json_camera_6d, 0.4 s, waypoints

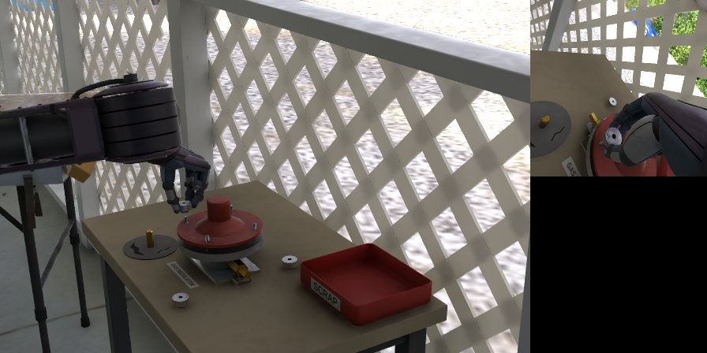R -132 43 1296, 3 93 36, 64 -30 70, 18, tips 12 23 104, 20 54 106, 5 53 105, -9 36 47, -18 35 42. Base. Camera 613, -3 -93 -36
{"arm": {"position": [-0.132, 0.043, 1.296], "rotation": [-0.765, -0.210, 0.609, 0.643, -0.299, 0.705], "gripper": 0.018, "thumb": [0.012, 0.023, 0.104], "index": [0.020, 0.054, 0.106], "middle": [0.005, 0.053, 0.105], "ring": [-0.009, 0.036, 0.047], "little": [-0.018, 0.035, 0.042]}, "base": [0.000, 0.000, 0.000]}

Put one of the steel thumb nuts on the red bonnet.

{"arm": {"position": [-0.130, 0.050, 1.300], "rotation": [-0.765, -0.209, 0.609, 0.643, -0.299, 0.705], "gripper": 0.003, "thumb": [0.014, 0.035, 0.101], "index": [0.019, 0.045, 0.103], "middle": [0.006, 0.050, 0.104], "ring": [-0.009, 0.036, 0.047], "little": [-0.018, 0.034, 0.043]}, "base": [0.000, 0.000, 0.000]}
